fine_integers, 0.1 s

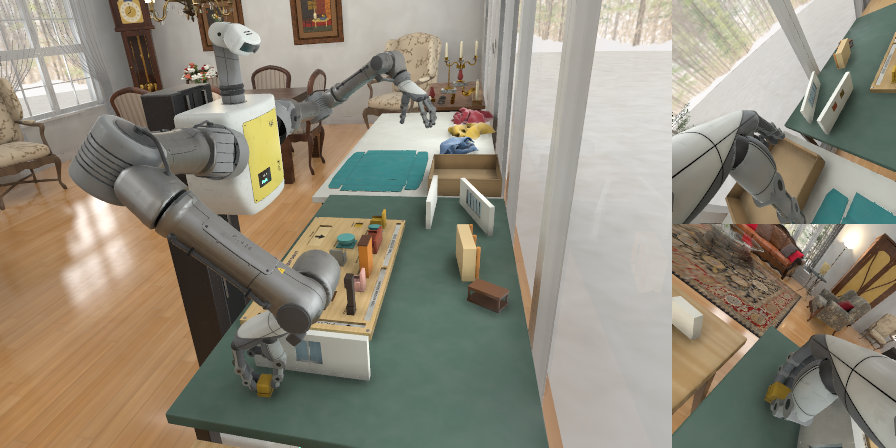R 320 -571 27, 0 0 -100, -100 -2 0, 21, tips 15 29 135, 26 66 136, 7 67 136, -11 44 71. L 473 540 236, 0 0 -100, -87 50 0, 104, tips 9 10 133, 25 -112 135, 7 -113 135, -11 -113 131. Base. Camera 645 -1125 596, -26 87 -41, 96 25 -8
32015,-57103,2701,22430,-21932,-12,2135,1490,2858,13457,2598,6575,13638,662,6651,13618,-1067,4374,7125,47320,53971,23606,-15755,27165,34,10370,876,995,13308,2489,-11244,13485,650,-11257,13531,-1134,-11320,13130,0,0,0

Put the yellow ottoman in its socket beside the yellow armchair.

32010,-57100,2644,22432,-21932,-11,478,1691,4658,12957,2398,5675,13238,662,6051,13218,-1067,4374,6825,47318,53949,23615,-15759,27170,24,10370,877,990,13310,2492,-11247,13484,653,-11254,13532,-1135,-11319,13130,7,9,4
